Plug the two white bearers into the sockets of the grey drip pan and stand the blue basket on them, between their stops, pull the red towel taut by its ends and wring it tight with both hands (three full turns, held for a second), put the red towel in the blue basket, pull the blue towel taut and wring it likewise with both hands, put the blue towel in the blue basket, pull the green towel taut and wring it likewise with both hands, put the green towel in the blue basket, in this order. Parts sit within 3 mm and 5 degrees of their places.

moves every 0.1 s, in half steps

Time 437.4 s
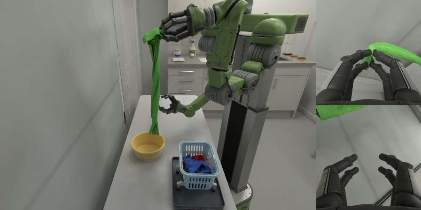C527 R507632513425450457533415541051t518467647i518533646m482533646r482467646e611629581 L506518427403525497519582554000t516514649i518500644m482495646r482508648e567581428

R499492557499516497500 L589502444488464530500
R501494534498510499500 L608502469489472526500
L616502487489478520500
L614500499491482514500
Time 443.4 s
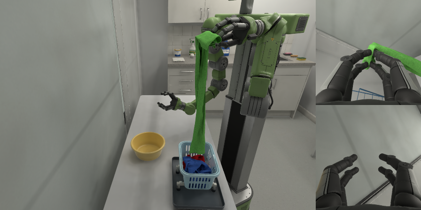C527 R506631523420451465535415539051t518467647i518533646m482533646r482467646e615628581 L552522417407506463488589545000t516514649i518501644m482495646r482508648e596588413

L506490508494496506500
L511480512489490513500
L514468515485486514500
L514464513482484509500
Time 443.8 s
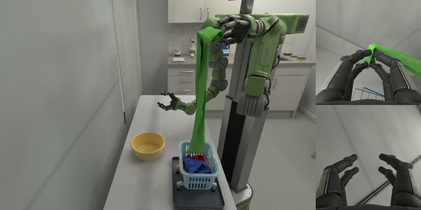C527 R506631523420451465535415539051t518467647i518533646m482533646r482467646e615628581 L553518418410498457480590538000t516514649i518501644m482495646r482508648e593588417

L509480510476490496500
L506506502473498480500
L503548497478506471500
L501588496488510468500
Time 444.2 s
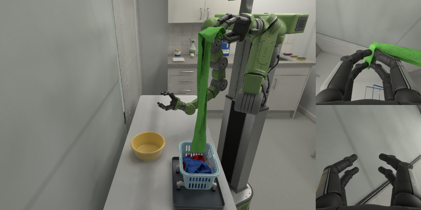C527 R506631523420451465535415539051t518467647i518533646m482533646r482467646e615628581 L554520419410500456490597522000t517514649i518501644m482495646r482508648e594589420

L499606496495512466500e545574524
L499608497499512466500e545576543
L498608499499512466500e543572555
L497608501498512468500e542570569
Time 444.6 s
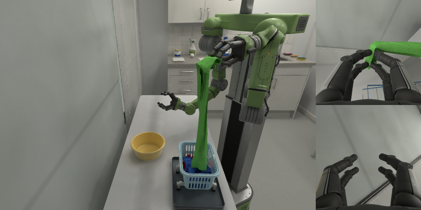C527 R506631523420451465535415539051t518467647i518533646m482533646r482467646e615628581 L554543418410521463515597519000t517514649i518501644m482495646r482509648e603605428

R501500503e498500499 L497608501500514468500e540562575
Re503504503 L498608499502514469500
L499608497502514469500
L499608497502514469500
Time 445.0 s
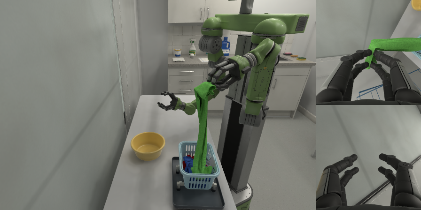C527 R506631523420451465535415539051t518467647i518533646m482533646r482467646e615628581 L553567418413541472538591516000t517514649i518501644m482495646r482509648e611618442

L498608499502514469500
L497608501502514469500
L497608501503514472500
L497610501503512472500
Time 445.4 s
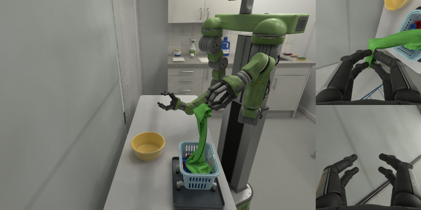C527 R506631523420451465535415539051t518467647i518533646m482533646r482467646e615628581 L553591418422560482558580512000t517514649i518501643m482495646r482509648e617625456

L496610499503510472500
L494608498502512471500
L492608497498514470500
L492608499494516468500
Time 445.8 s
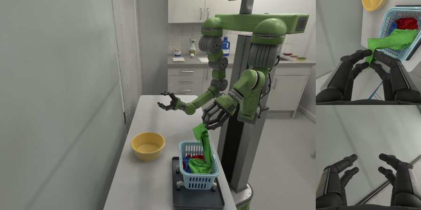C527 R506631523420451465535415539051t518467647i518533646m482533646r482467646e615628581 L552615418435575489575566507000t517514649i518501643m482495646r482509648e620628464

L491608501488522468500
L489608502481530468500
L484608503471546467500
L482606509460562467500
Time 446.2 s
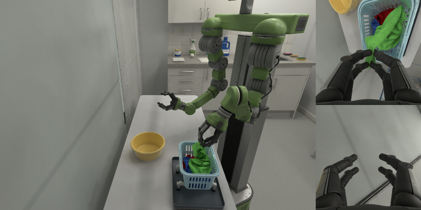C527 R506631523420451465535415539051t518467647i518533646m482533646r482467646e615628581 L550636418450586491586549486000t517514649i518501643m482495646r482509648e622630468

L485600514456576468500m500547457
L487592519458580469500
L495578521465570471500
L504562520474556476500
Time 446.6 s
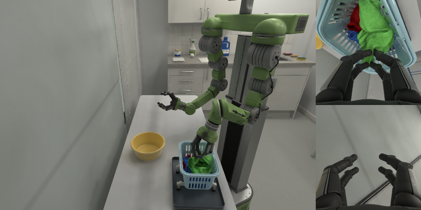C527 R506631523420451465535415539051t518467647i518533646m482533646r482467646e615628581 L547660422467594486567513427000t518514649i518501643m482495646r482509648e625632472

L509544516484538484500
L509528511491524490500
L506514506
L503504503499502497500
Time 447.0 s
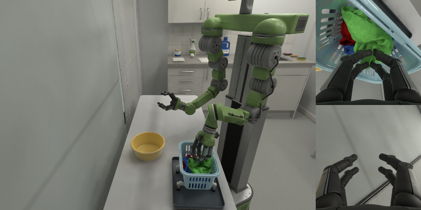C527 R506631523420451465535415539051t518467647i518533646m482533646r482467646e615628581 L548667424473595485551501414000t518514649i518501643m482495646r482509648e627632473

hold
L500500500500500500500
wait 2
L502498501
hold
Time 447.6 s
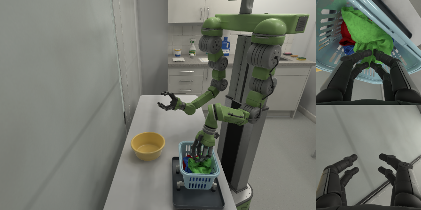C527 R506631523420451465535415539051t518467647i518533646m482533646r482467646e615628581 L549667424473595485551501414000t518514649i518501643m482495646r482509648e627632473

hold
L500498500
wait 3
Lt500457472i500534470m500542465r500453460
Lt500483490i500508493m500516489r500479485
Lt500516498i500471504m500477501r500519498
Lt501530498i500457504m500462501r500533498
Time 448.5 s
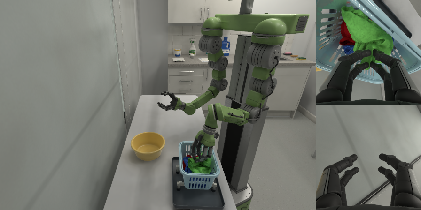C527 R506631523420451465535415539051t518467647i518533646m482533646r482467646e615628581 L548667424473595485551501414000t518513647i518498642m482494644r482510646e626632473

Lt501535499i500452504m500456502r500538499
Lt500520499i500473500m500473500r500525500
Lt500505499i500491499m500491499r500509499
Lr500501500
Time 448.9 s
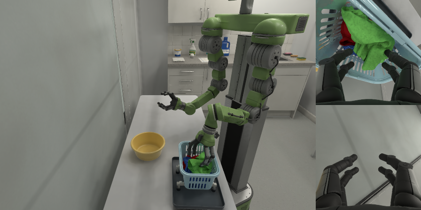C527 R506631523420451465535415539051t518467647i518533646m482533646r482467646e615628581 L548667424473595485551501414074t518545646i518455646m482455646r482544646e626632473

Li500502500m500502500r500499500
hold
L499486502499498502500
L500462500497496508500
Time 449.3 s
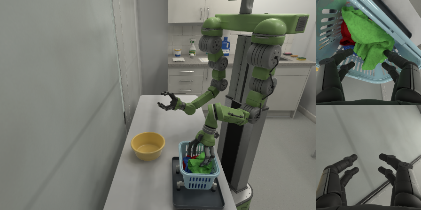C527 R506631523420451465535415539051t518467647i518533646m482533646r482467646e615628581 L548666424473595484552501414071t519543646i518457646m482457646r482543646e626632473

L500434500498494512500
L500412500497490516500
L502402501495488520500
L504400501495490521500
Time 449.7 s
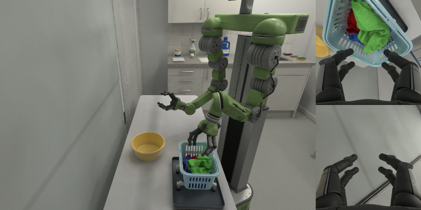C527 R506631523420451465535415539051t518467647i518533646m482533646r482467646e615628581 L548649424463591480557505418071t519543646i518457646m482457646r482543646e627631473

L504408501495492520500
L504424501496494518500
L504450501498496512500
L502478501
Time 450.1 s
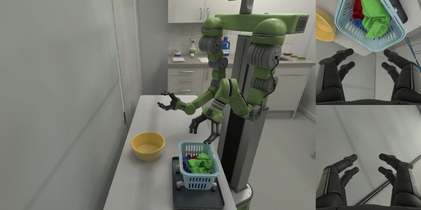C527 R506631523420451465535415539051t518467647i518533646m482533646r482467646e615628581 L549632424453585475560510421071t519543646i518457646m482457646r482543646e626629473

hold
L500500500
hold
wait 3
L500502500
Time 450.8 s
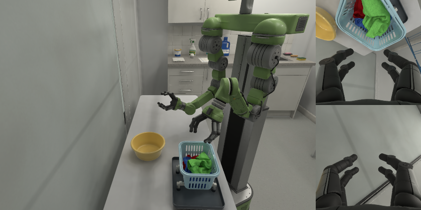C527 R506631523420451465535415539051t518467647i518533646m482533646r482467646e615628581 L548632424453585475560510421071t519543646i518457646m482457646r482543646e626629473

hold
hold
L502498501
hold
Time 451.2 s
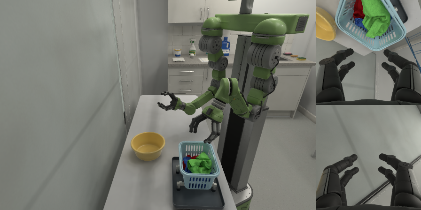C527 R506631523420451465535415539051t518467647i518533646m482533646r482467646e615628581 L548632424453585475560510421071t519543646i518457646m482457646r482543646e626629473

hold
hold
hold
hold
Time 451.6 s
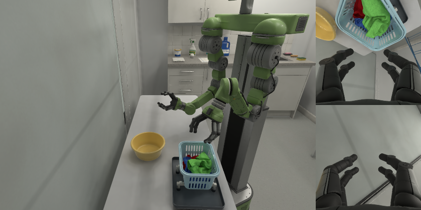C527 R506631523420451465535415539051t518467647i518533646m482533646r482467646e615628581 L548632424453585475560510421071t519543646i518457646m482457646r482543646e626629473

done
